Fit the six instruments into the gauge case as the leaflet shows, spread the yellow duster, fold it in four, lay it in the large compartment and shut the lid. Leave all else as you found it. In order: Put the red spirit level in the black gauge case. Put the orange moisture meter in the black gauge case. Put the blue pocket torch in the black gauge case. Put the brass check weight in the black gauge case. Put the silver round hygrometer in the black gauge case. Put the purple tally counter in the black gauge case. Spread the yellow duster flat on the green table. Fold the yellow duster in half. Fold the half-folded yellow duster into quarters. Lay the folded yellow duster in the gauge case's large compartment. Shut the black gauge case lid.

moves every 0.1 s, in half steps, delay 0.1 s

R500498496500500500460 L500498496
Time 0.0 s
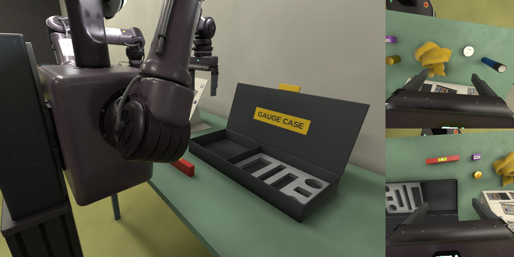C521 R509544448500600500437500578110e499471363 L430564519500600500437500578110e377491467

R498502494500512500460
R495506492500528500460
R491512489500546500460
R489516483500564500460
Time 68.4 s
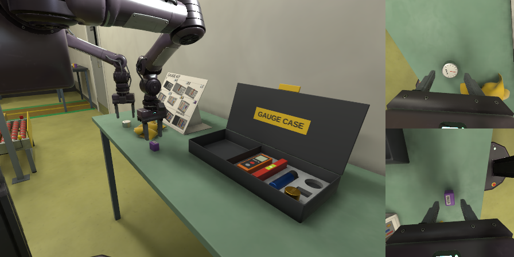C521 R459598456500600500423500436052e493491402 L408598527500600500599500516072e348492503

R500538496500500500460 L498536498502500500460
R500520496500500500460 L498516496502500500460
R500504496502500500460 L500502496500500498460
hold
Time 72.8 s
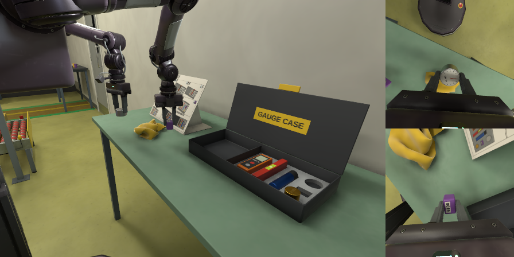C521 R476581465500600500591500541027e490469404 L419573481500600500417500555046e353480504

R514484507500428500500e496496502
R514486505500428500500e496496502
R514488503500430500500e498502502
R512488505500436500500e498502502
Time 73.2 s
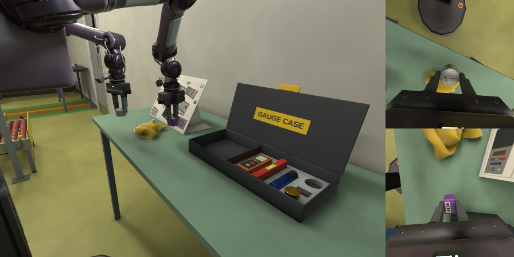C521 R479578467500600500556500583027e490468404 L419573481500600500417500555046e353480504

R510490503500450500500e494498504
R508492499500464500500
R504494498500480500500
hold
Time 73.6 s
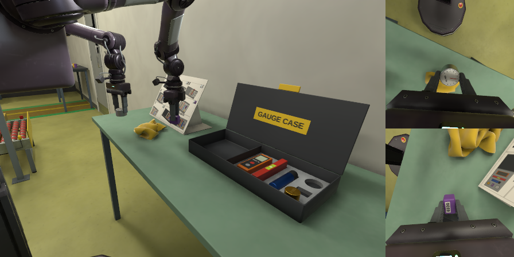C521 R481577468500600500531501595027e489467404 L419573481500600500417500555046e353480504

hold
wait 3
B504496493
B511490481
B519483468
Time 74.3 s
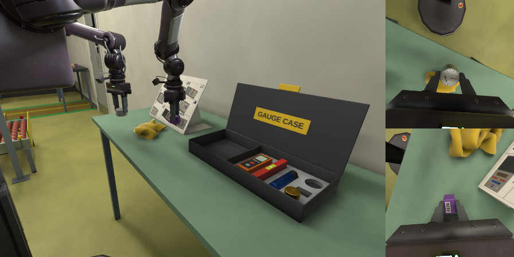C521 R483576467500600499532500595027e492467402 L421572481501600500418501557046e359480505

R512504495502500502500 B526475456
B531469445
R504500496 B535464436
B539461430
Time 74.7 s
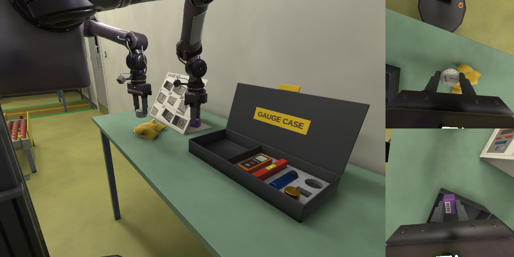C521 R513577452500600500545500589027e514467383 L453573475500600500427500568046e400480507

B541459427
B541458426
B539459428
B537461432
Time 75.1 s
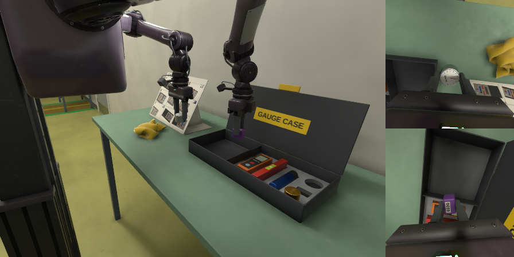C521 R551577421500600500564500577027e537467354 L499573456500600500443500582046e453480500

B534465438
B530470446
B524476457
B518483469
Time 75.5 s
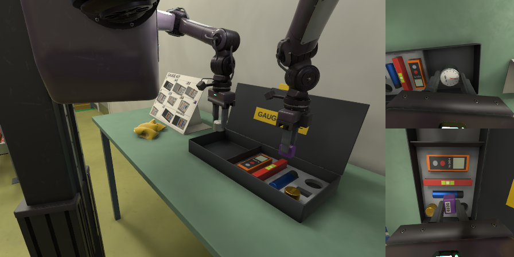C521 R577577389500600501577500564027e550467328 L532573433500600500459500591046e491480487

B510491482
R494496502
hold
hold
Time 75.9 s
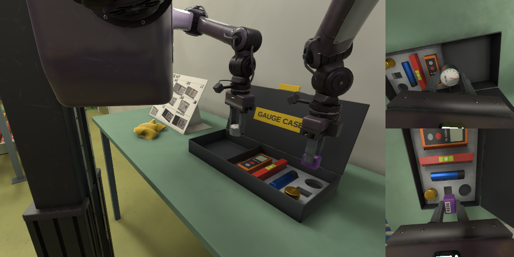C521 R582577381500600501580500560027e552467323 L539572427500600500464500593046e498480484

hold
hold
hold
hold
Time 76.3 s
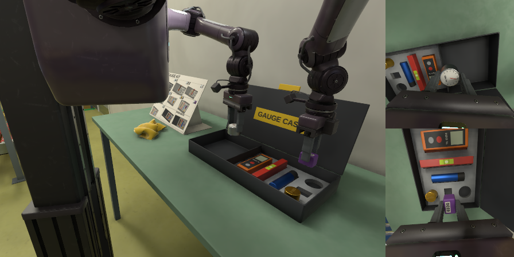C521 R582577382500600500580500561027e552467324 L538573428500600500463500593046e498480484

hold
hold
R496522494e504524502
R495548488500502500500e508546499
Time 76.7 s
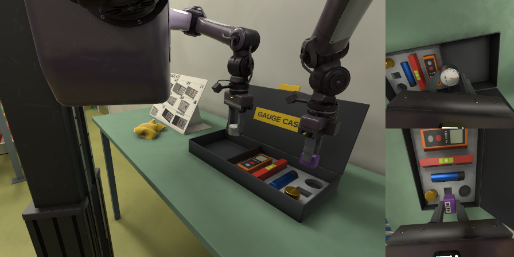C521 R582577382500600500580500561027e552469324 L538573428500600500464500593046e498480484

R495566486e508558501
R497568490e506560504
R496562494500500498500e504562506
R496550496
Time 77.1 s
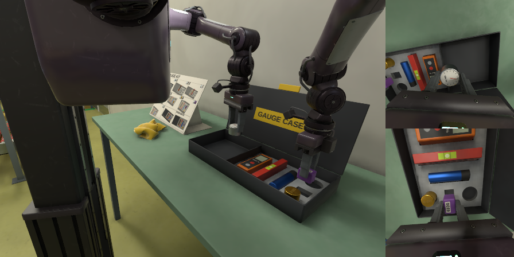C521 R581592380500600500580500560027e554481324 L539573428500600500464500593046e498480484

R496536496
R498524498
R500518498
R498518496
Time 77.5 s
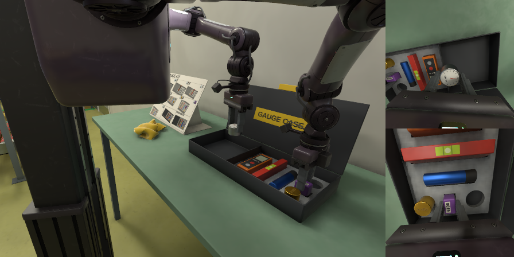C521 R581600380500600500580500560027e553486325 L538573428500600500464500593046e498480484

R498510496
hold
hold
hold
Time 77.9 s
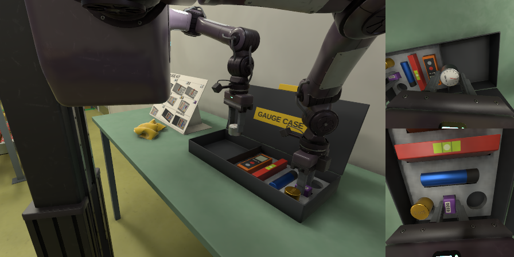C521 R581602380500600500580500560027e553487325 L538573428500600500464500593046e498480484

R498498498
hold
R498500498500500500510
R498498498500500500509
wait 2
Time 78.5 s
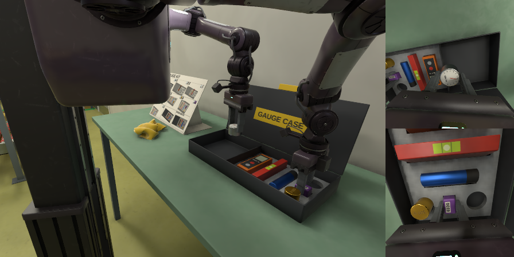C521 R581602380500600500580500560027e553487326 L539573428500600500463500593046e498480484

R498498496
hold
R498486496
R498462498
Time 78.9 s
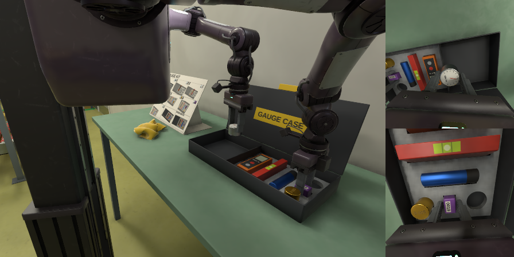C521 R581601380500600500580500560036e553486325 L539573428500600500464500593046e498480484

R493438486500514500500
R482424465500534500500
R474430444500554500500 L509500489
R468448432500566500500 L529502476
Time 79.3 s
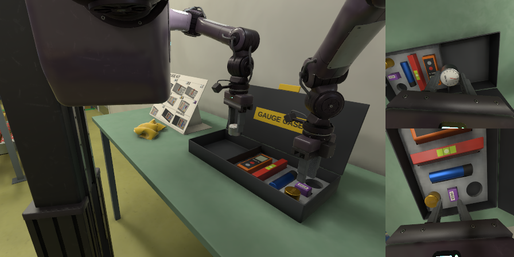C521 R578586373501600500592499539036e555477313 L539573427500600500464500593046e499480483

R465460426500572500500 L552504461
R467462426502574500500 L573508447500502500500
R467464426502576502500 L586512440
R465464426500576502500 L592512436e577504421
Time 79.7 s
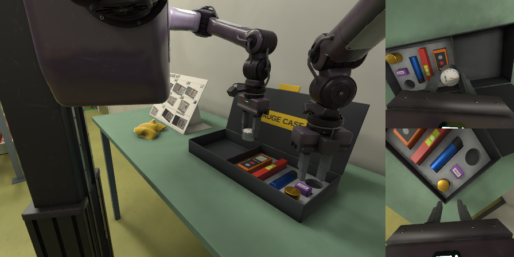C521 R571578357501600501599499484036e553475293 L555575417500600500464500593046e513482472

R463462428498574502500 L594510434
R463462428500574500500 L594510434500502498500
R463462428500574500500 L594512434
R463462428500576500500e462474434 L596512434
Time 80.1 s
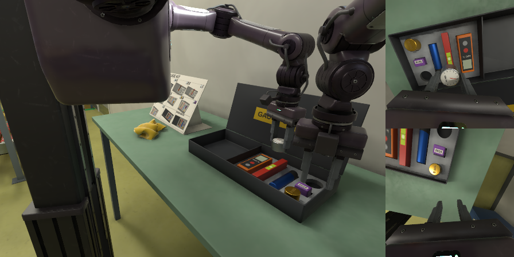C521 R563569341501600501575500433036e546474274 L576578402500600500465500594046e527484452

R466464432500574502500e458470439 L590514438500502498500
R468466436500568502500e456484441 L581516447
R470470444498560502500e461484452 L562522460
R475476457498546500500e468484466 L531532480
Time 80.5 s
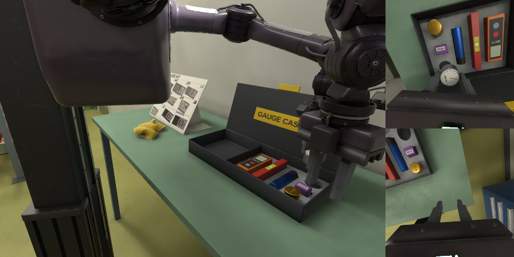C521 R557562327500600501532500405036e536469261 L594582390499600500466500594046e534488427

R482484475500530500500e477492477 L508532499
L498516506
L496502506
R498498502498500500500
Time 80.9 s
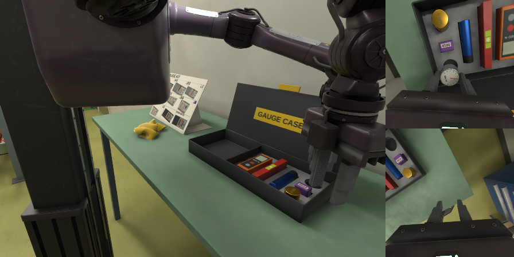C521 R555560324501600501519501402036e533468257 L595587389500600500466500594046e534491424

hold
R498498500
hold
hold
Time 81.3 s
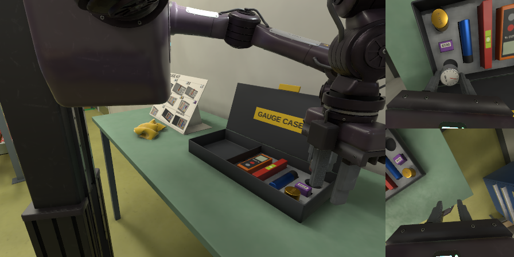C521 R555560323501600500518500402036e533467258 L595587389500600500466500594046e534491424

R496498504 L494498504
L494498506
hold
hold
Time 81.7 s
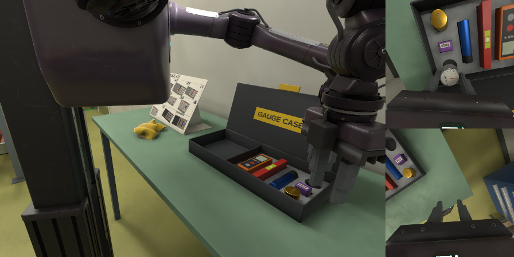C521 R555560324501600500519500402036e533467258 L595587390500600500466500594046e534491425

hold
L494520500500500502500
L494542502
L496548502
L498542502
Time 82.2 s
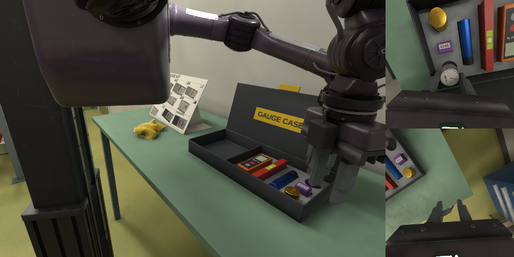C521 R555560324501600500519500402036e533467258 L595593390499600500466500594046e534496420

L494532502
L494522502
L494518502
L496516502
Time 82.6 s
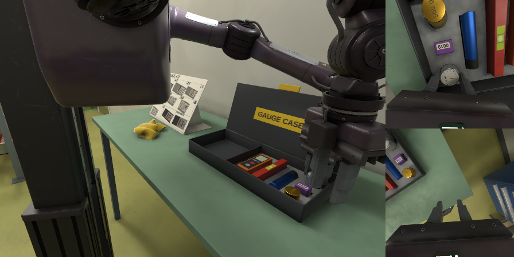C521 R555560324501600500519500402036e533467258 L595600390499600500466500594046e533500417

L496508502
hold
hold
hold
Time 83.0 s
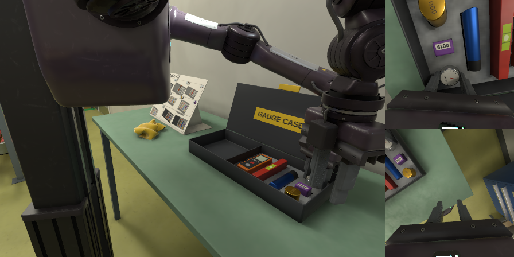C521 R555560324501600500519500402036e533467258 L595602390499600500466500594046e533501416

hold
L494498502500500500510
L494498502500500500509
hold
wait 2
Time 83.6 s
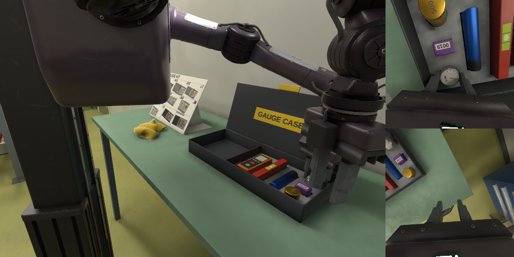C521 R555560324501600500519500402036e533467258 L595602390499600500466500594050e532501416

hold
R500500504500500500514 L494494502
R517504509 L494474502
R537510518 L494452502500504500495e506464524
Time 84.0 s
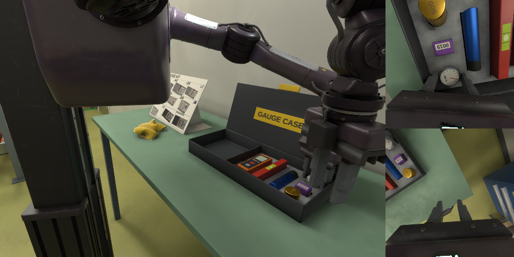C521 R556561324500600500519500402036e534467259 L595601390499600500466500594055e533500417

R558518528 L486438505500524500500
R574524535 L481438509500546500500
R585526539 L477454510498560500500
R589528540 L475474510498568500500
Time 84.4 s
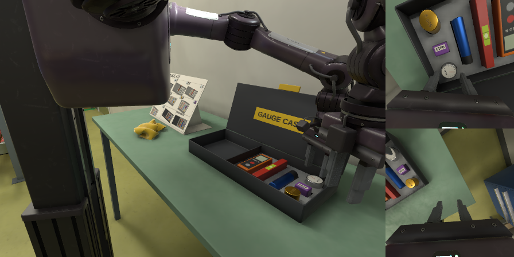C521 R570565330500600500519500402036e543469270 L593589391500600500489500599050e534489428

R585526537e541510574 L475484510500570500500
R574522533e532508566 L474486508500572500500
R556516524 L472486508500572500500
R537512518 L473486510500570500500e497466508
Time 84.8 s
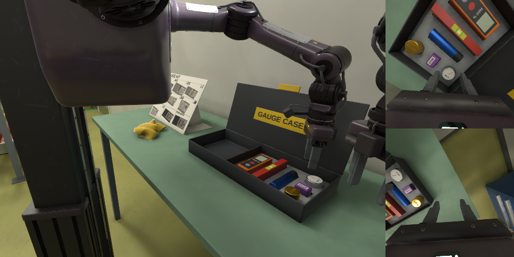C521 R588571338500600500519500402050e550471283 L588586392500600500542500591050e534482433

R519504511 L475484510500570500500e498466504
L475484510500572500500
L476486508500570500500
L475490510500570502500
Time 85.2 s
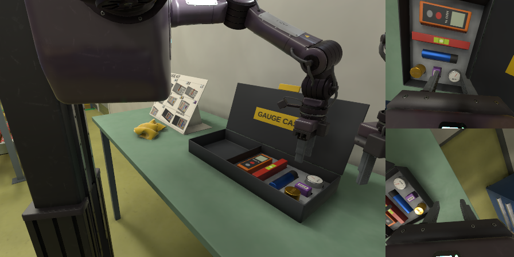C521 R592572339500600500519500402050e551471286 L583583394500600500583500556050e533474436

L477484510500572500500e495482508
L477486510500572500500e493482512
L475486510500570500500e493488516
L474484508500570500500e495488512
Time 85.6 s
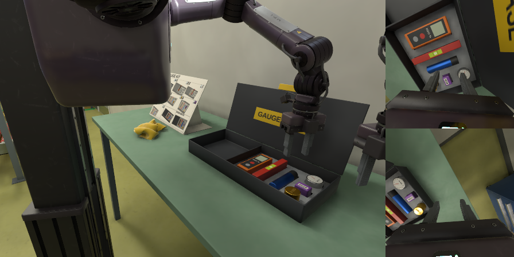C521 R592572339500600500519500402050e551472285 L578580396500600500600500504050e531470440

L475486510500572500500e495488510
L476486508500572500500e493492516
L477486510500572500500
L477486510500572500500
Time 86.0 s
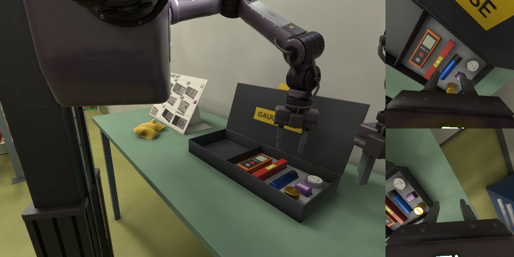C521 R592572339500600500519500402050e551472285 L573577397500600500588500452050e529466444

L475486510500570500500e493490512
L474486508498570500500
L476488508498568500500e493492512
L479488509500564500500e493496514
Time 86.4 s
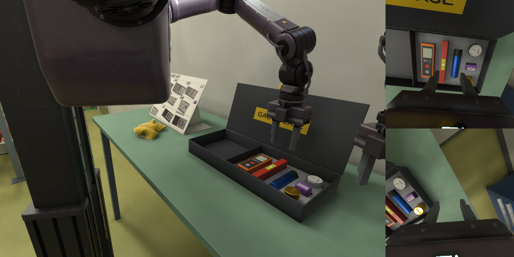C521 R592572339500600500519500402050e551472285 L568574399500600500550500414050e527463447

L482490507500550500500
L488492503500534500500
L492496501500518500500
L496498500
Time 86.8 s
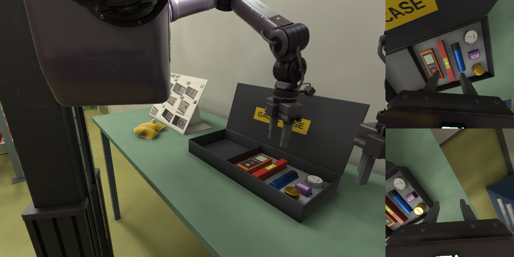C521 R592572340500600500519500402050e551472285 L566572400500600500519500402050e526461449

L498498502
hold
hold
hold
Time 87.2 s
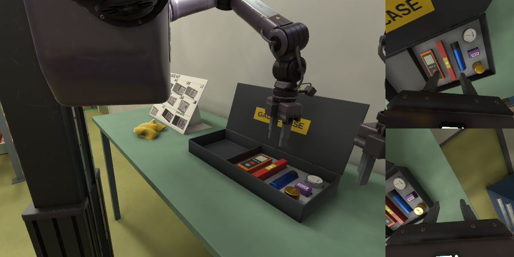C521 R592572339500600500519500402050e551472285 L566572400500600500518500402050e525461449

hold
L500500498
hold
hold
hold
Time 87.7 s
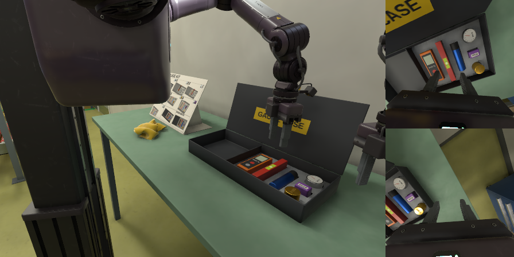C521 R592572339500600500519500402050e551472285 L566573400500600500518500402050e526461449

hold
B498503502
B494509505
B489517509
B485523513
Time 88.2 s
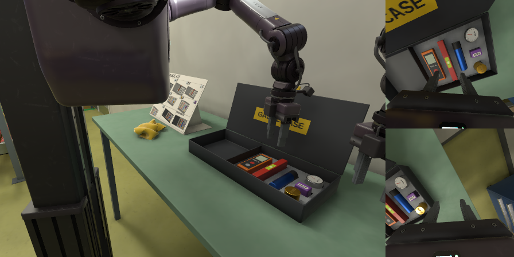C521 R590573344500600501520501402050e549472290 L563573404500600500520500402050e521461453

B480529517
B477535520
B473540522
B470544525
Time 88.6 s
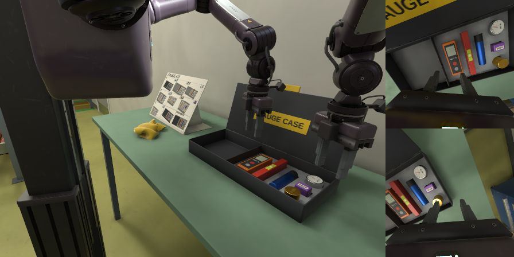C521 R577572365500600500526500403050e540471308 L547573424500600500525500403050e503461470

B467548528
B465552530
B463555531
B461556533
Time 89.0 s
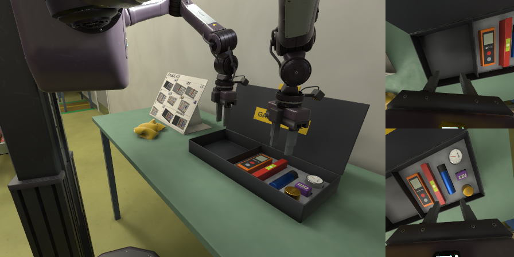C521 R557572395500600500534500406050e525471335 L522573451500600500534500406050e474461493

B460557533
B460558533
B460558533
B461556533
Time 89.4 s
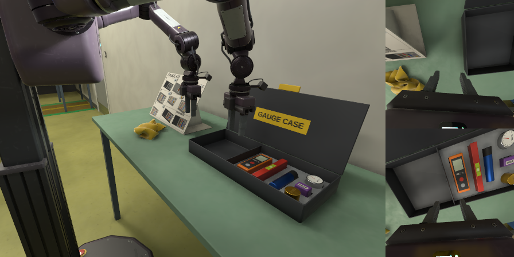C521 R531572427500600500544500410050e505472364 L489573479500600500543500410050e438461515

B463554532
L498498498 B465552530
B467548528
B470544525
